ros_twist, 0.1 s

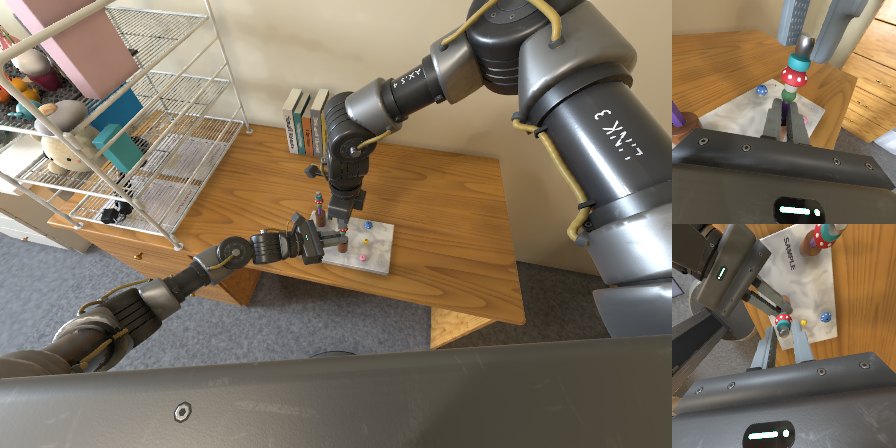R 489 -46 914, 0 0 -100, 94 -34 0, 22. L 488 -43 831, 25 -93 -26, -97 -26 0, 9. Camera 120 -4 1469, 54 -3 -84, -6 -100 0

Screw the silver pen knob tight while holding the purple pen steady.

right_twist: {linear: {x: 0.000, y: 0.000, z: 0.000}, angular: {x: 0.00, y: 0.00, z: 2.01}}
right_gripper: {position: 0.022}
left_twist: {linear: {x: 0.000, y: 0.000, z: 0.000}, angular: {x: 0.00, y: 0.00, z: 0.00}}
left_gripper: {position: 0.000}
